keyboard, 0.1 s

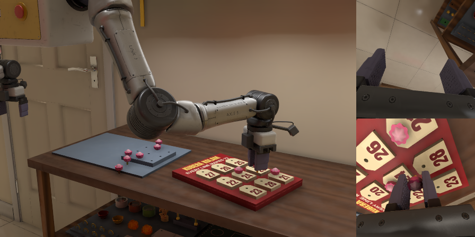R 223 421 1079, 0 100 1, 35 1 -94, 23. L -659 381 1558, 0 100 0, 94 0 -33, 94. Camera 499, 0 26 97, 100 1 0

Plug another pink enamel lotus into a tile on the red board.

R> d3 f4 s4 x10
